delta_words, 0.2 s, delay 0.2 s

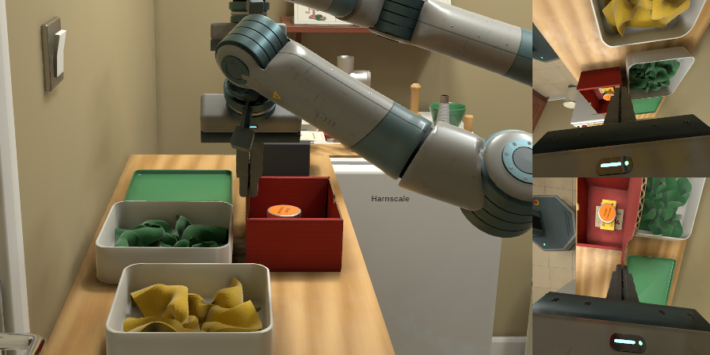R -27 368 1512, 0 99 -14, -100 0 1, 2. L -20 389 1202, -2 83 56, -100 0 -4, 2. Base. Camera 544, 0 30 95, 100 -1 0

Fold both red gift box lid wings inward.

R right 18 near 3 cw 18 close 2 L right 21 away 5 ccw 18 close 2 B500500500
